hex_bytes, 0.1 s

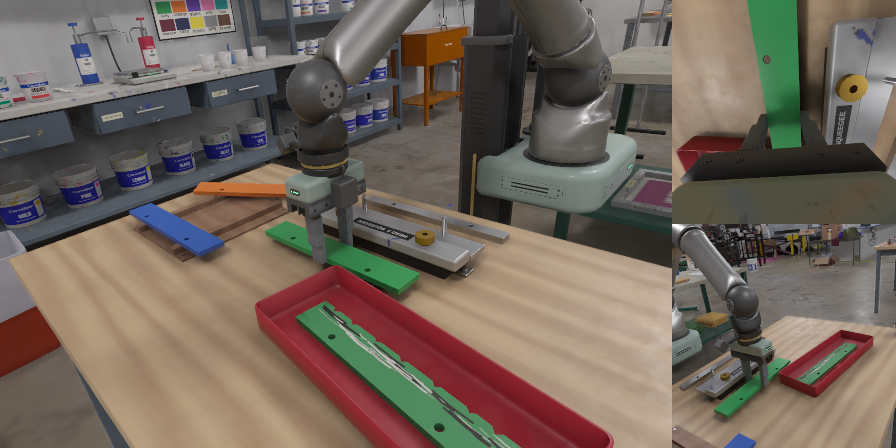R -33 311 554, 0 100 0, 70 0 71, 45. Base. Camera 341, -4 44 90, 100 9 0

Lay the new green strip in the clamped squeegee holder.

7F78186F3800800800ADE800800800
